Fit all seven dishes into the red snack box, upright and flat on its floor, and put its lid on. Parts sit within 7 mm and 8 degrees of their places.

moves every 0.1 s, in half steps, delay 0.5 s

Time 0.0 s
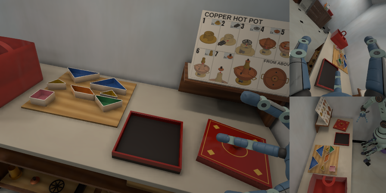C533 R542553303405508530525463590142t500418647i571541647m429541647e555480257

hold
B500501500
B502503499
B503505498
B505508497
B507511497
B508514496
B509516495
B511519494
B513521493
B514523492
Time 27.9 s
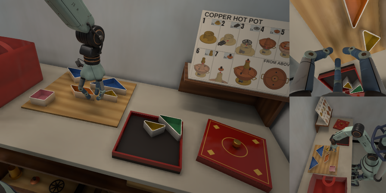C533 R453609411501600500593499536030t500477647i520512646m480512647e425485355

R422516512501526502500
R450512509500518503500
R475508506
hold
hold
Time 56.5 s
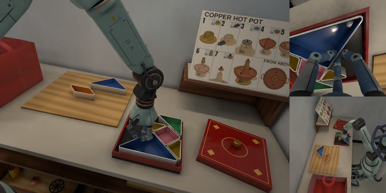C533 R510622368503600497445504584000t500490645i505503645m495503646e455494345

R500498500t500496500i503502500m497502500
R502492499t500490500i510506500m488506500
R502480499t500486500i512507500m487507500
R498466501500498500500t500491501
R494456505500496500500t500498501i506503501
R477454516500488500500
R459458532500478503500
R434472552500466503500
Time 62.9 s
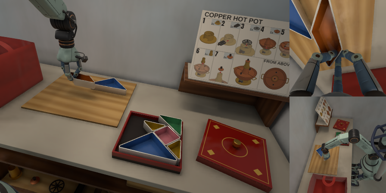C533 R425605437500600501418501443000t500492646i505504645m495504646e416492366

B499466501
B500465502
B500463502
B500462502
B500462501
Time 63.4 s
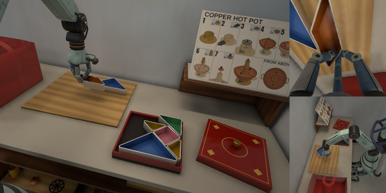C533 R438605434500600501418501443000t500492646i505504645m495504646e427492363

B500463501
B500463501
B500464502
B499467502
B499469501
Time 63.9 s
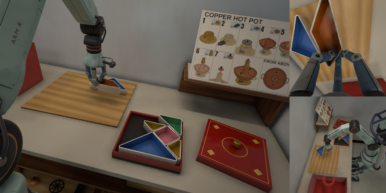C533 R456605430500600501418501442000t500492646i505504645m495504646e446492359

B500472501
B500474501
B500478501
B500482501
B500486501
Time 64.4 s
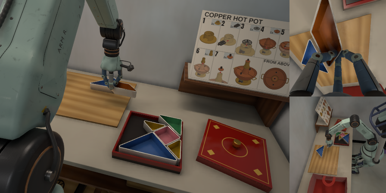C533 R474605426500600501419501442000t500492646i505504645m495504646e465492354

B500491500
B500495500
hold
hold
hold
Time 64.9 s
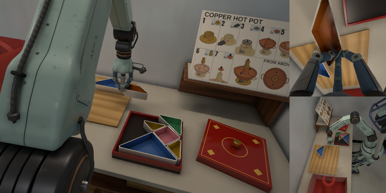C533 R486605423500600501419501441000t500492646i505504645m495504646e477492352

hold
hold
R504500495
R509502486
R524504465500502500500
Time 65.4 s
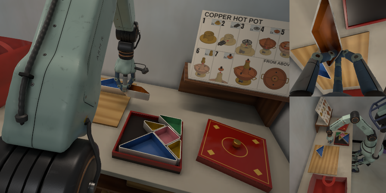C533 R488605423500600501419501441000t500492646i505504645m495504646e480492351

R538508443500504500500
R553510422500504500500
R560512412499504498500
R556514417499504498500
R545514433499504498500
R528512457
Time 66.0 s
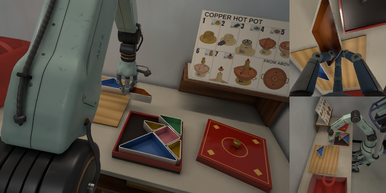C533 R491606417500600501418501442000t500492646i505504645m495504646e481490349

R514510478
R504506492
R502502499
hold
R500500500500502500500
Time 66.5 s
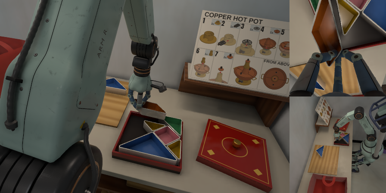C533 R505609397500600501416501445000t500492646i505504645m495504646e486484340

hold
hold
R498500504
R495502506500498497500
R494504505
R494506505502500496500
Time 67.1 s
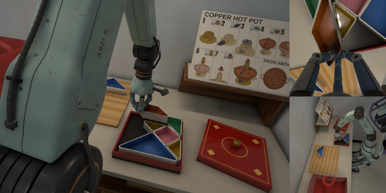C533 R506611396501600501416501446000t500492646i505504645m495504646e487484339

R496508505
R498512501
R500516500
R502518499
R502522499
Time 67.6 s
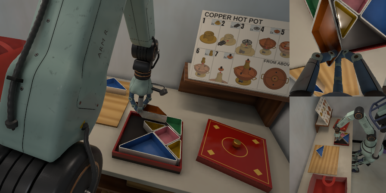C533 R505611396501600501416502445000t500492646i505504645m495504646e486484340

R502526499
R502528499
R502526499
R500518500
R500510500
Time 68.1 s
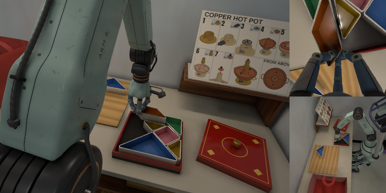C533 R505615397503600502416503446000t500492646i505504645m495504646e486486342

R500504500
hold
hold
Rt500517490i480488485m520488485
R499500498t500501500i499500500m501500500
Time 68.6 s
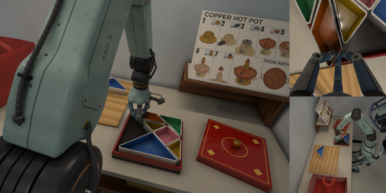C533 R505622397503600502416503446000t500492646i505504645m495504646e488489346

Rt500498500i502501500m498501500
R499498498t500496500i503502500m497502500
R500492500t500490499i509505500m491505499
R501482502t500486499i512506500m488506500
R500466503t500490500i511505501
R496456508500496500500t500496501
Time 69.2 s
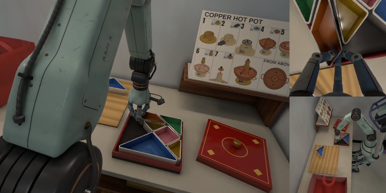C533 R505622397503600502416503446000t500491646i505505646m494505646e488489346

R482454523498490501500
R467460543498482501500
R446474569498470501500m499500500
R431490589498460501500
R421502602500456500500
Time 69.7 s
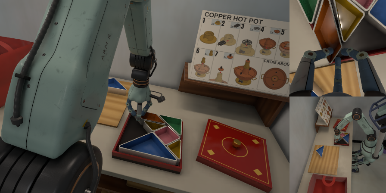C533 R505618397503600502416503446026t500477646i516510646m483510646e487487344

R417508604500454500500
R417512607500452503500
R417516607500454503500
R421518602501456502500
R430516588501462502500
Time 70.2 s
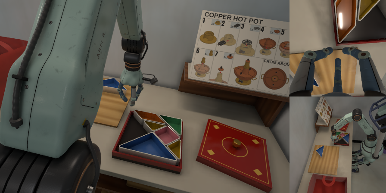C533 R494609411502600501430502428030t500477647i519512646m480512646e482488347

R450514564501472502500
R470512541501482502500
R486508522503490500500
R496504508
R498502501501500502500
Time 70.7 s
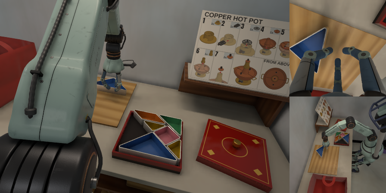C533 R471613439501600500467501406030t500477647i519512646m480512646e473506364

R500500500
hold
hold
hold
R500508500t500506499i496497500m504498500
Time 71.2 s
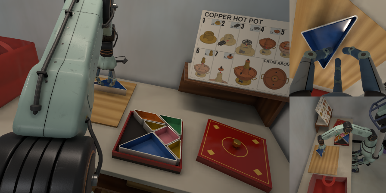C533 R464615450501600501482501402030t500477647i519512646m480512646e469516370

R500516500
R500524500t500505500m504498500
R500528500t500504500i496498500m504497500
R500524500t500504500i496498500m504497500
R500518500t500505500i496498500m504497500
R500510500t500504500i496497500m504498500
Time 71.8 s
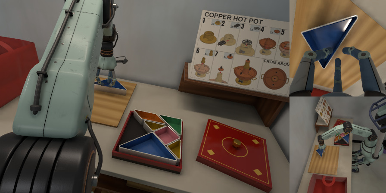C533 R463616450500600501482501402028t500478647i519511646m481511646e469516370

Rt500504500i496497500m504498500
Rt500505500i496497500m504498500
Rt500499500i495498500m504497500
Ri499500500m505497500
Ri500500499
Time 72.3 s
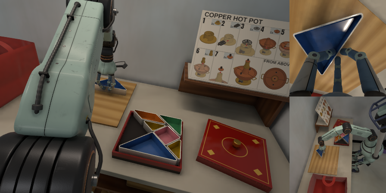C533 R463622450500600501482501402013t500486646i513508647m487507647e469519372

Rt500502500i498498499m502499499
Rt500514493i483490489m516491488
Rt500526484i470482475m528483474
Rt500531477i464479463m535479463
Rm534480464
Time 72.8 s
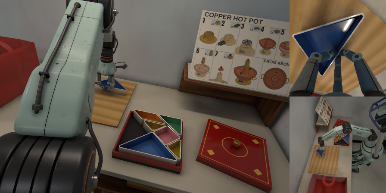C533 R463622450500600501482501402005t500487647i508505647m492505647e469519372

R500490500
R500476500t500529479i466480465
R500460500
R499452498
R501446494500502500500
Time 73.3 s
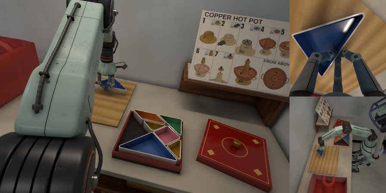C533 R463623450500600501482501402000t500490645i505503645m495503645e469519372

R505446486500508500500
R516456464500524500500
R525470440500540500500
R536484413500558500500
R543494395500572500500
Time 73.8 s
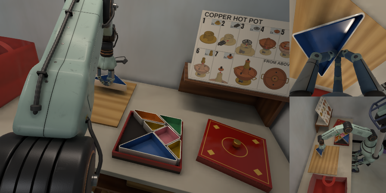C533 R463614450500600501482501402000t500491645i505503645m495503645e469516370

R549498383500578500500
R549500380499580498500
R551502379499582498500
R549504380497580500500
R548508382497578500500
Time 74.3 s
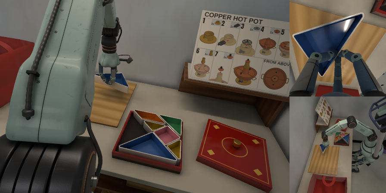C533 R470606434500600501448501415000t500491645i505503645m495503645e472501360

R545510388499576498500
R540512405499564498500
R530510426497550500500
R519510454497532500500
R509506479499514498500
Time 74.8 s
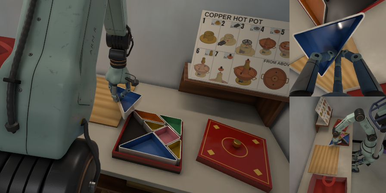C533 R483607402500600501404500474000t500491645i505503645m495503645e478483341

R503504493
hold
hold
hold
hold
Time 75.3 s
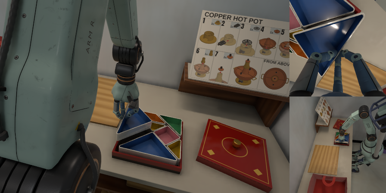C533 R492610382500600501402500520000t500491645i505503645m495503645e480477330

R500506500499500498500
R500512500498500497500
R500520500
R500526500
R503528500
R504528502
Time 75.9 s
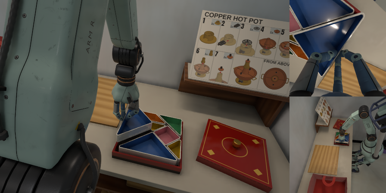C533 R492610381501600500402501521000t500491645i505503645m495503645e480477330

R503526500
R502524499
R500516500
R500510500
hold
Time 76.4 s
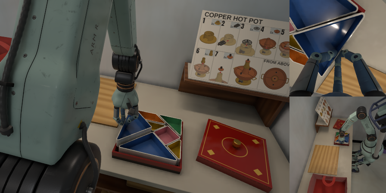C533 R492617381502600499402502521000t500491645i505503645m495503645e481480335

Rm533480465
hold
hold
Rt500516491i480488485m519488485
R498500501t500501500i499500500m501500500
